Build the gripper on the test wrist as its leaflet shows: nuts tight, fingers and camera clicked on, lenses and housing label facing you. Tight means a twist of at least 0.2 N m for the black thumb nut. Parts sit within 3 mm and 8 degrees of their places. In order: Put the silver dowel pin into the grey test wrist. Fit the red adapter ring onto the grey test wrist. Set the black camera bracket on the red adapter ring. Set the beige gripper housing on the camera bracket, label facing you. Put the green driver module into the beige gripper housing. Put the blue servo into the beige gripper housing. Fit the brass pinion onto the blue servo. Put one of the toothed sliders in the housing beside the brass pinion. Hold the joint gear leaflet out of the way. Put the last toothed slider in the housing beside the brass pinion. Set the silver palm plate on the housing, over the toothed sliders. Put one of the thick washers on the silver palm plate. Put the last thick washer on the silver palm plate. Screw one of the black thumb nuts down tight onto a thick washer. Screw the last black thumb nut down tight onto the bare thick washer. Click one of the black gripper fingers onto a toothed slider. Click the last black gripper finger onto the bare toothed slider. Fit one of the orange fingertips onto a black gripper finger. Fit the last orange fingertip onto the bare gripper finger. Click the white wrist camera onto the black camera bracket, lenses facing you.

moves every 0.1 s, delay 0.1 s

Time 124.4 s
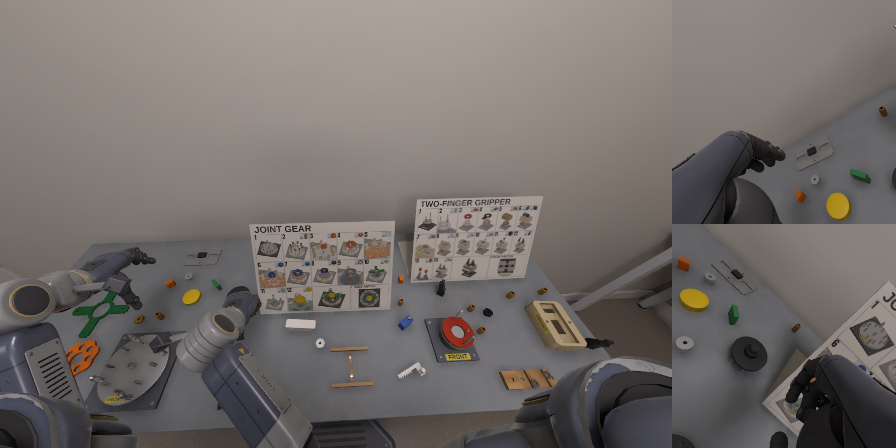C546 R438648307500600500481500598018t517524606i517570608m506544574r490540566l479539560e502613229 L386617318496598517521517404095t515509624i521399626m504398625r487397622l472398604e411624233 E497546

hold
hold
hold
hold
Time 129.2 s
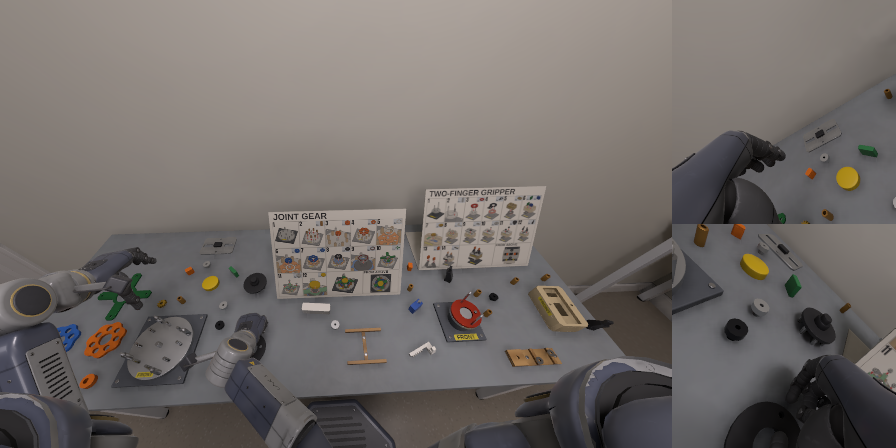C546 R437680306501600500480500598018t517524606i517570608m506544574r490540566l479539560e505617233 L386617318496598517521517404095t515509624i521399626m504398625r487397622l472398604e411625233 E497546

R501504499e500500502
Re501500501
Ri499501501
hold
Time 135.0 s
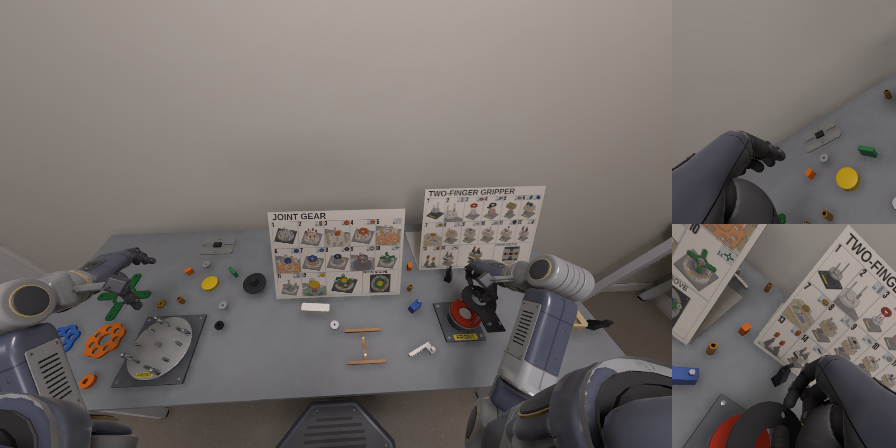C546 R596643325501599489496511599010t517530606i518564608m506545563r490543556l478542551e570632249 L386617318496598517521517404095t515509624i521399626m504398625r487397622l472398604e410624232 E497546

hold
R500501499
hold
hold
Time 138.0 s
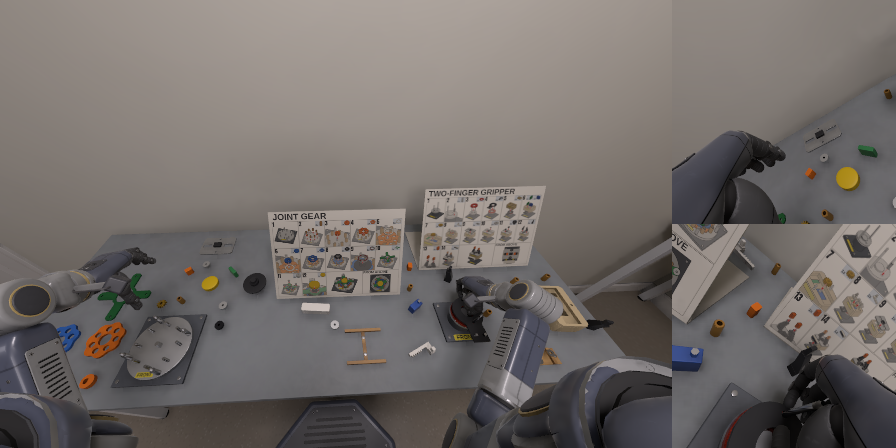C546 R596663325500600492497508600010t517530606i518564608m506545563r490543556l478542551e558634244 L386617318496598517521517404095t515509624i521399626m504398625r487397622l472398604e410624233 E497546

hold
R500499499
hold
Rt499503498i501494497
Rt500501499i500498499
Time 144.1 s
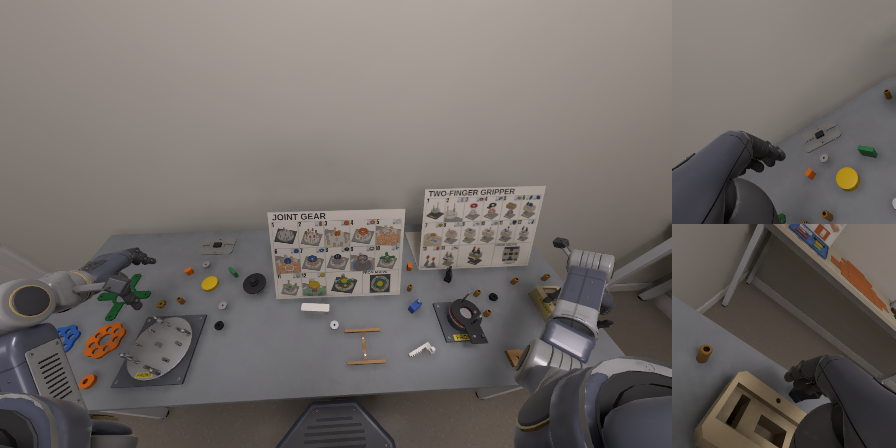C546 R676662326499600501600501497096t515489623i521605624m504606625r487606621l472604602e594615269 L386617318496598517521517404095t515509624i521399626m504398625r487397622l472398604e410625232 E497546

hold
hold
hold
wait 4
R499505500
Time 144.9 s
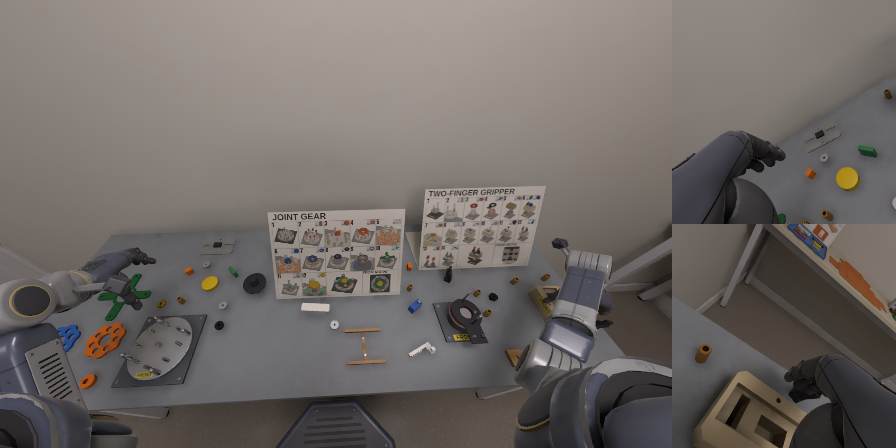C546 R676662326500600500600500497096t515489623i521605624m504606625r487606621l472604602e594615269 L386617318496598517521517404095t515509624i521399626m504398625r487397622l472398604e410625232 E497546

R499511501
R499513501
R499513499
R499512499
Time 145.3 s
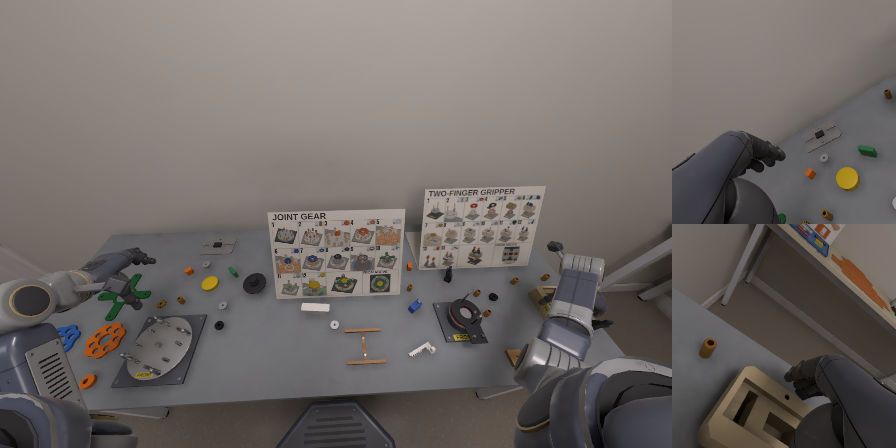C546 R676667326500600500600500497096t515489623i521605624m504606625r487606621l472604602e594615270 L386617318496598517521517404095t515509624i521399626m504398625r487397622l472398604e410625232 E497546

R500509499
R500504499
hold
hold
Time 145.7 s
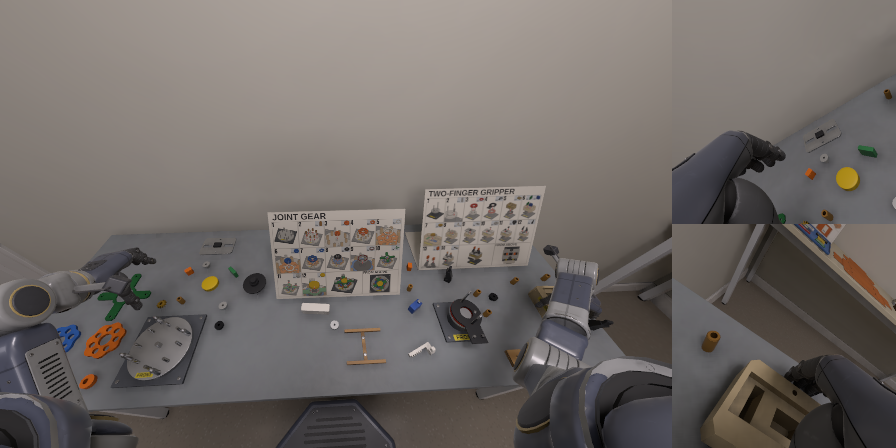C546 R676670326500600500600500497096t515489623i521605624m504606625r487606621l472604602e594615270 L386617318496598517521517404095t515509624i521399626m504398625r487397622l472398604e410625232 E497546

Rt500507501i500494501m500497500r500496500l500498501
Rt500510501i500491501m500495500r500495500l500497502
Ri500492501m500495500r500495500
Rt500507500i500494500m500495500r500495500
Rt500507500i500494500m500495500r500494500l500497501
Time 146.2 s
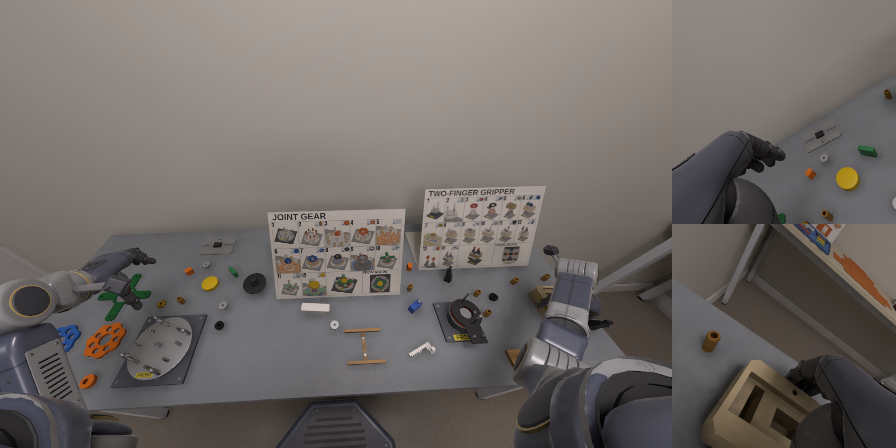C546 R676670326500600500600500497086t515498624i521596625m504601625r487601621l472601604e594615270 L386617318496598517521517404095t515509624i521399626m504398625r487397622l472398604e410625232 E497546

Rt500502500i500498500m500495500r500494500l500497502
Ri500499500m500495500r500494500l500498501
Rm500495500r500499500
Rt499503501i500497501m499500500r500499500l500499501
Rt500515501i500493501m500499500r500498500l501493503
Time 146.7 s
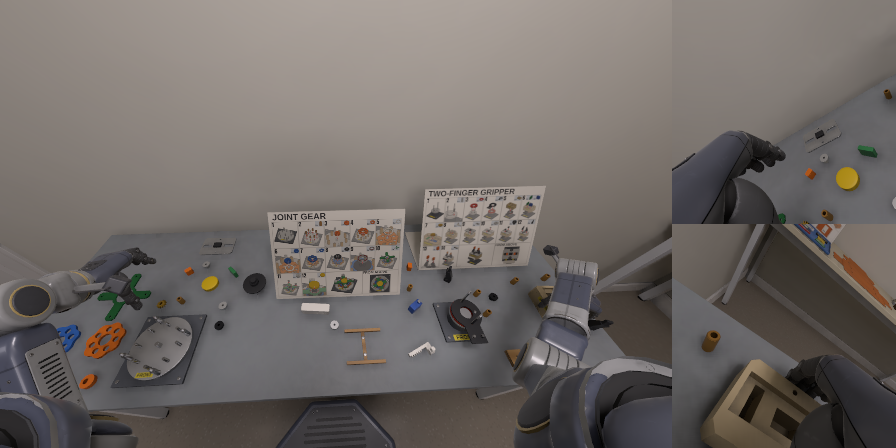C546 R676670326500600500600500497082t516498624i521595625m504595625r487595621l472598605e594615270 L386617318496598517521517404095t515509624i521399626m504398625r487397622l472398604e410625232 E497546

Rt500526500i500487501m500496500r500497500
Rt501535498i500482501m500492500r500495501
hold
Rm500492500
Rl500498501
Rr501496500
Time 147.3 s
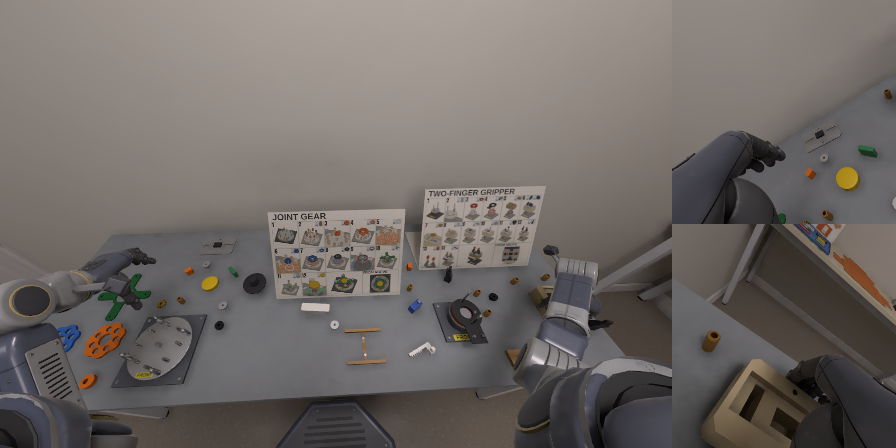C546 R676670326500600500600500497078t516501625i521594625m504595625r487594622l473593608e594615270 L386617318496598517521517404095t515509624i521399626m504398625r487397622l472398604e410625232 E497546

Rt500533497
hold
R500494499
R499486499
R497472499500499499500
R492462498500496499500e500503492
R480459497500489500500
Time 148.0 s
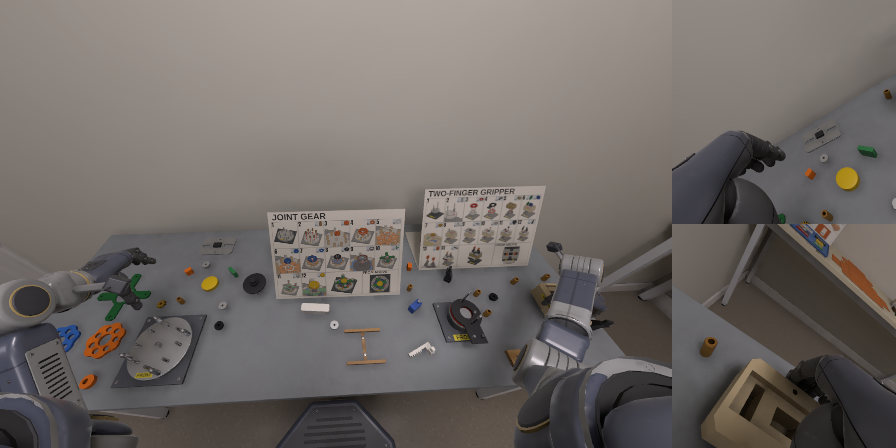C546 R675664326500600500600500497078t516501625i521594625m504595625r487595622l473593608e593616269 L386617318496598517521517404095t515509624i521399626m504398625r487397622l472398604e410625232 E497546

R468461495500481501500
R459470494500476501500
R453478494500472500500
R450484494500471500500
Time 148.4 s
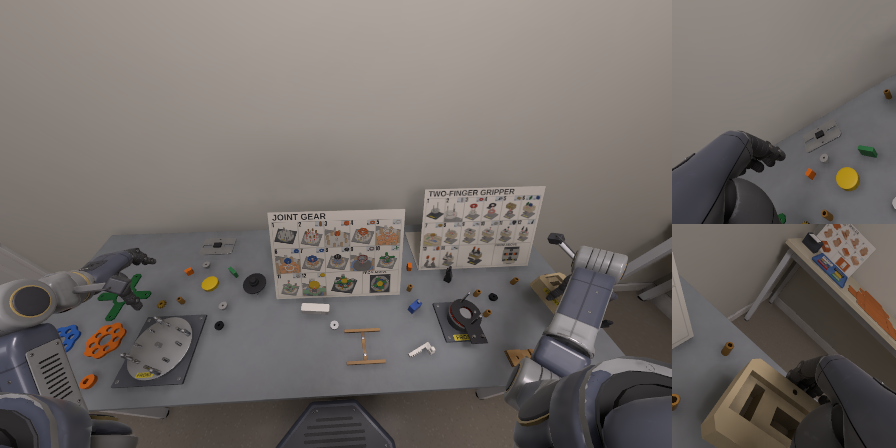C546 R663649325500600500597500522078t516502625i521594625m504595625r487595622l473593608e588622262 L386617318496598517521517404095t515509624i521399626m504398625r487397622l472398604e410625232 E497546

R450485494500471501500
R451485494500470501500
R451485494500470501500
R450486494500470501500
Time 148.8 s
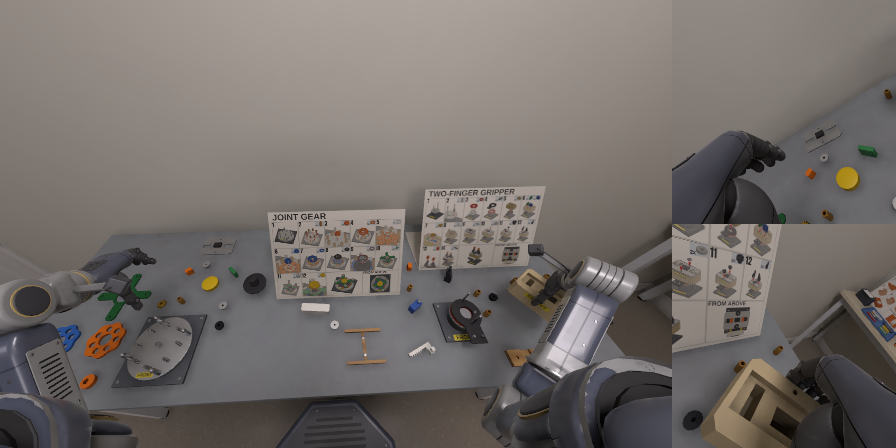C546 R641642323500600501578499562078t516502625i521594625m504595625r487595622l473593608e578629253 L386617318496598517521517404095t515509624i521399626m504398625r487397622l472398604e410625232 E497546

R451486494500471500500e489505489
R451485494499471500500
R451485493499470501500t499532497m501492500
R451486494500470501500
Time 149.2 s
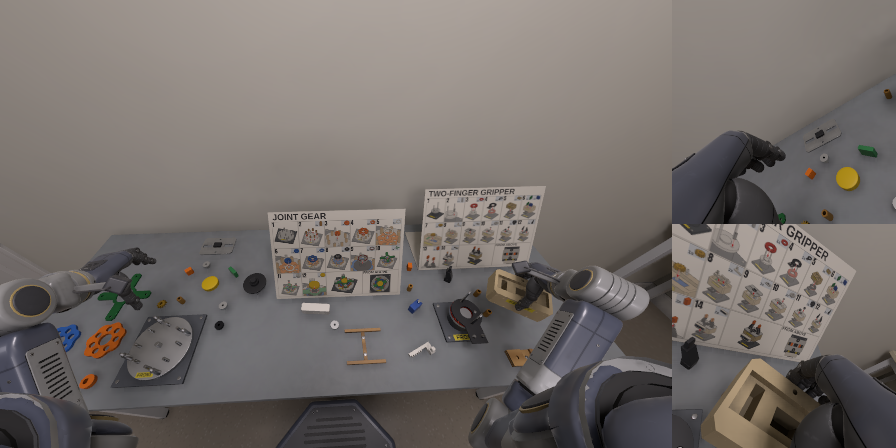C546 R620636320501600500544500590078t516502625i521594625m504595625r487595622l473593608e572631249 L386617318496598517521517404095t515509624i521399626m504398625r487397622l472398604e410625232 E497546

R453487494500472501500
R461493495500477501500
R471500496500483501500
R483505498500490501500
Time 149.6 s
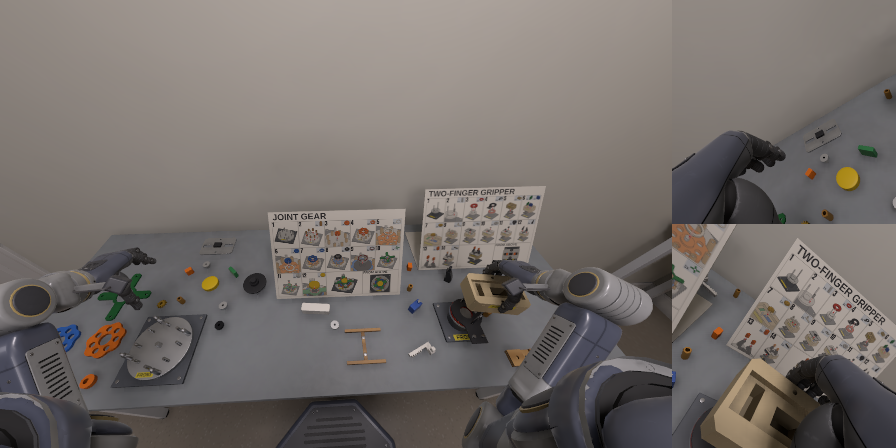C546 R600631318501600500505500600078t516502624i521594625m505595626r488595622l473593608e568632248 L386617318496598517521517404095t515509624i521399626m504398625r487397622l472398604e410625232 E497546

R494508499500496501500
R499506499
hold
hold
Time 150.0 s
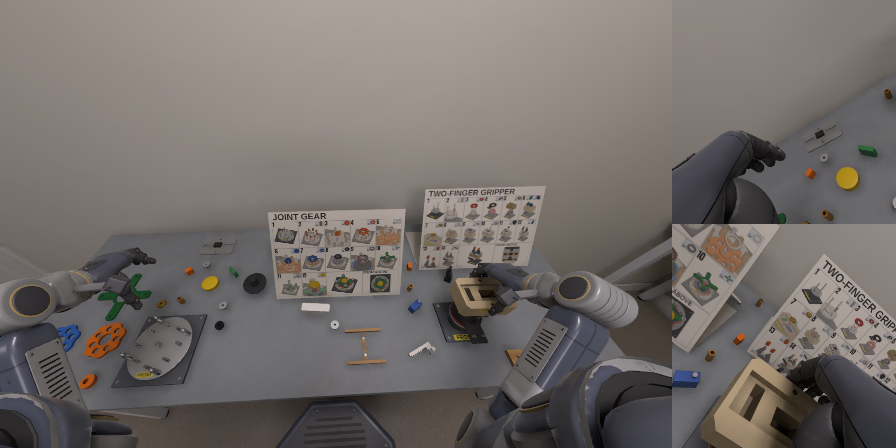C546 R595634318500600500495500600078t516502624i521594625m505595626r488595622l473593608e565633246 L386617318496598517521517404095t515509624i521399626m504398625r487397622l472398604e410625232 E497546

hold
R500503498500499500500
R501506498500498499500
R501506498
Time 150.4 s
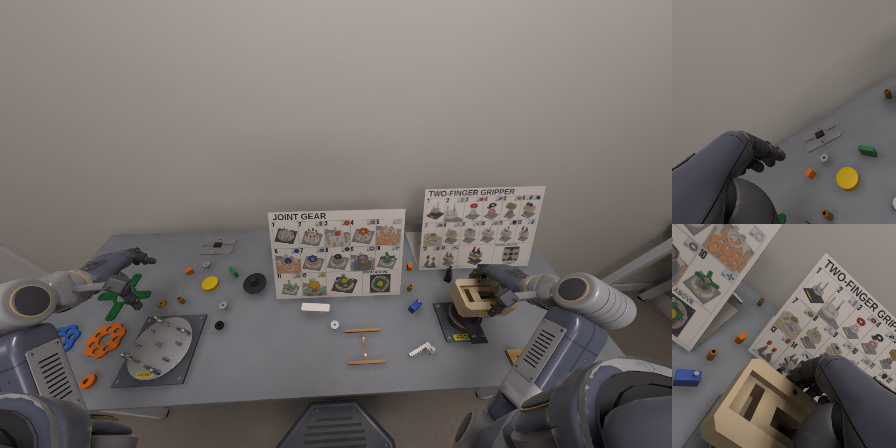C546 R595635318500600500495500600078t516502624i521594625m505595626r488595622l473593608e565633246 L386617318496598517521517404095t515509624i521399626m504398625r487397622l472398604e410625232 E497546

R500504499
R500503499
R500503499
hold
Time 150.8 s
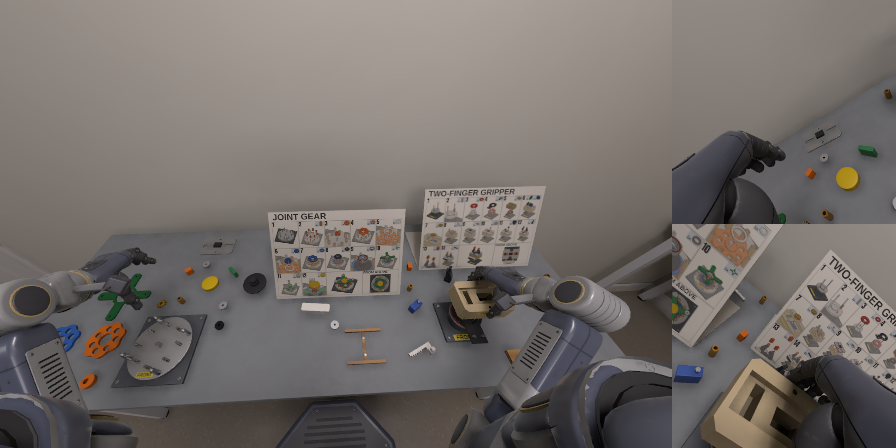C546 R596637318501600500494500600078t516502624i521594625m505595626r488595622l473593608e563633246 L386617318496598517521517404095t515509624i521399626m504398625r487397622l472398604e410625232 E497546

hold
hold
R500507499t498532497
R500515499
R500519499
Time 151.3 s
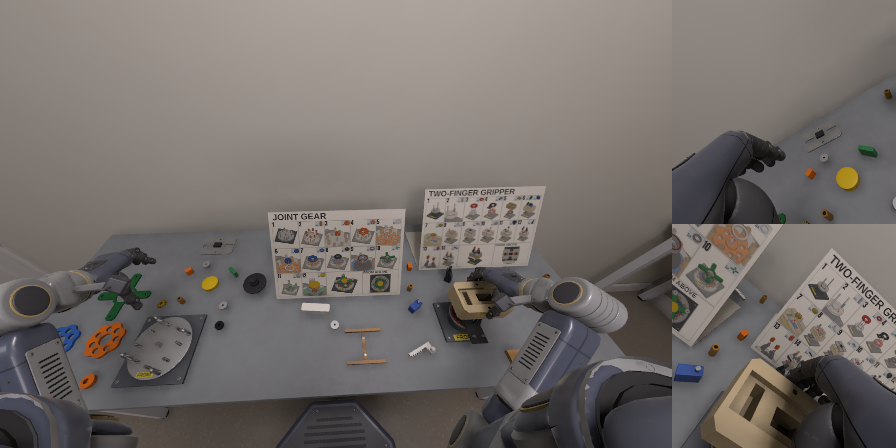C546 R596639318501600500494500600078t516501624i521594625m505595625r488595622l473593608e561633245 L386617318496598517521517404095t515509624i521399626m504398625r487397622l472398604e410625232 E497546

R500519499
R500518498
R500516498
R500512499
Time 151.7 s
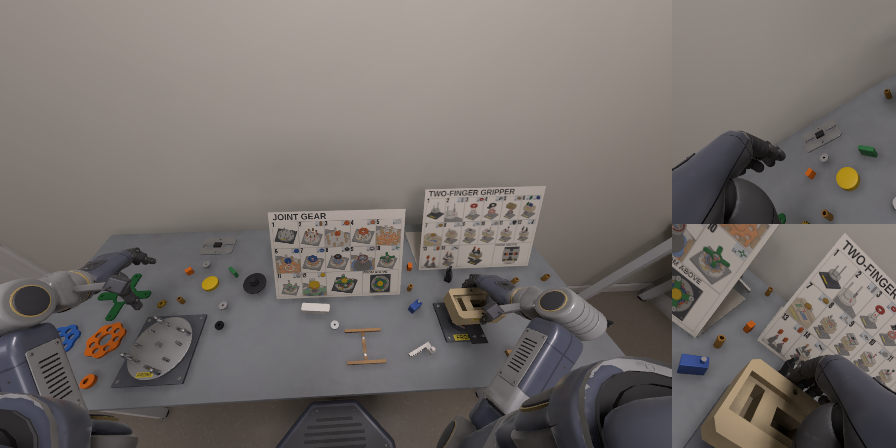C546 R596648318501600500494500600078t515501624i521594625m505595626r488595622l473593608e555634243 L386617318496598517521517404095t515509624i521399626m504398625r487397622l472398604e410625232 E497546

R500508499
hold
hold
hold
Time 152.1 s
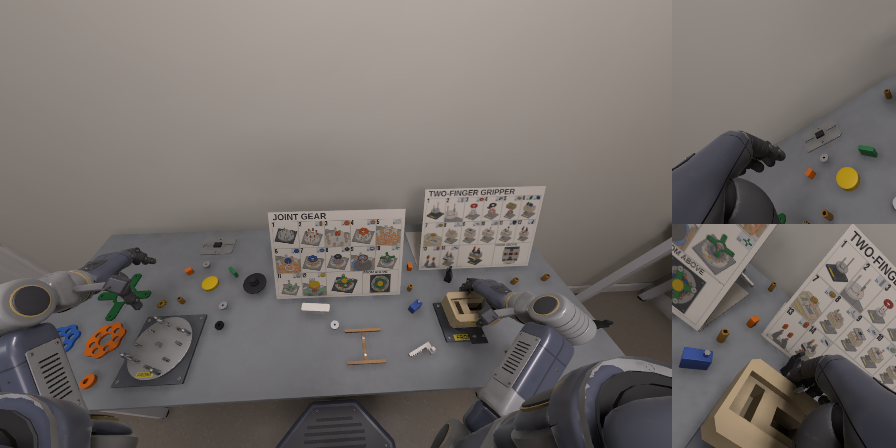C546 R596652318501600500494500600078t515501624i521594625m505595626r488595621l473593608e553634242 L386617318496598517521517404095t515509624i521399626m504398625r487397622l472398604e410625232 E497546

R500499499t499516500i500491501m500496500r500497500l500499500
Rt500501500i500500501m500499500r500500501l500501500
Rt500499500i500502500m500502500r500502500
Rt500498500i500503500m500503500r500503500l500503499
Rt500497500i500503500m500504500r500504500l500504499
Rt500491500i500506500m500507500r500507500l500508496
Rt500493500i500504500m500504500r500505500l499508496
